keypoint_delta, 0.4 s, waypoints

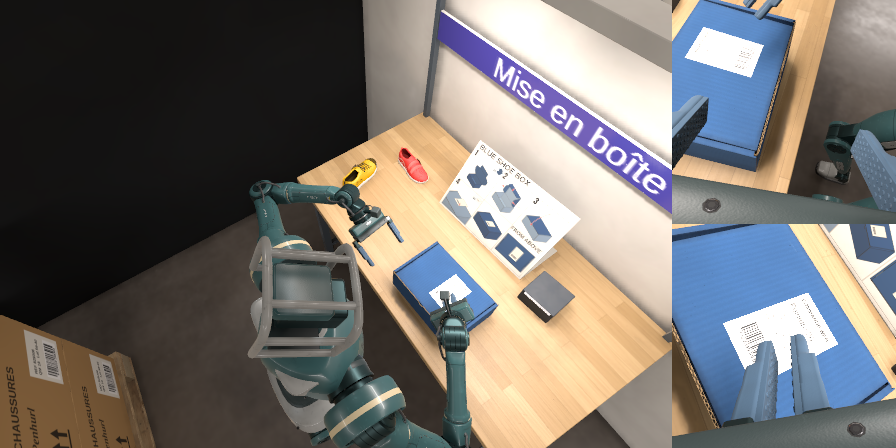R 234 1164 426, 15 65 74, 87 -44 21, 12. L 47 1089 563, 51 61 -60, -79 6 -62, 110. Base. Camera 1352, -8 85 52, 100 10 0

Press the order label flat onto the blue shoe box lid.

R528475426447518492548484505 L500500499500500501500500501 B500500500
